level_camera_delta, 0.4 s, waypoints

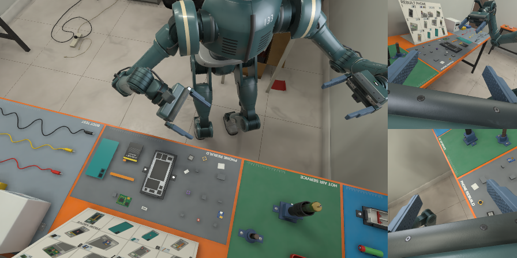R -2 577 313, 77 56 -32, -47 15 -87, 110. L 428 537 356, -95 12 -30, -30 3 95, 110. Base. Camera 797, -2 90 44, 100 2 0

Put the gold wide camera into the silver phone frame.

R509528471511525518500 L500500500 B500500500
